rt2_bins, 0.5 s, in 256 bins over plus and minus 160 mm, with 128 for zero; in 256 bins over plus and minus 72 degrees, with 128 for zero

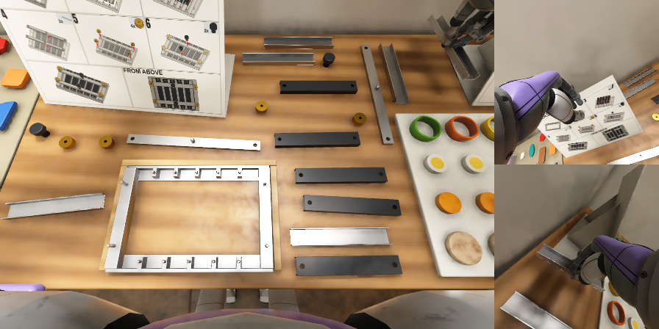R 555 -444 80, 0 0 -100, 9 -100 0, 0, tips 15 43 124, 25 53 125, 7 54 125, -10 43 56. L 457 161 365, 0 0 -100, -100 0 0, 12, tips 15 -33 125, 23 -60 126, 6 -60 125, -10 -40 66. Base. Head 0 69. Camera 128 0 436, 36 0 -93, 0 -100 0

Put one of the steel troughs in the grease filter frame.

0 128 128 128 128 128 128 255 128 128 128 128 128 128 128 128 128 128 128 128 128 128 128 128 128 128 222 128 128 128 128 128 128 128 128 128 128 128 128 128 128 128 128 128
